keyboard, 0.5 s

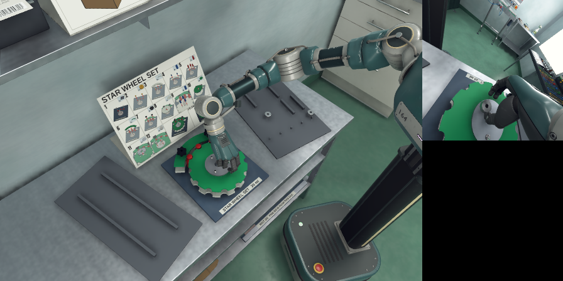R 62 941 602, -1 100 0, 54 0 -84, 37, tips 12 20 124, 23 72 125, 6 73 125, -10 41 66, -21 38 59. Base. Camera 1812, 0 80 59, 100 -1 0

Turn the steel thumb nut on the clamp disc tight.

> d23 f1 s6 x10 thumb 2 2 -1
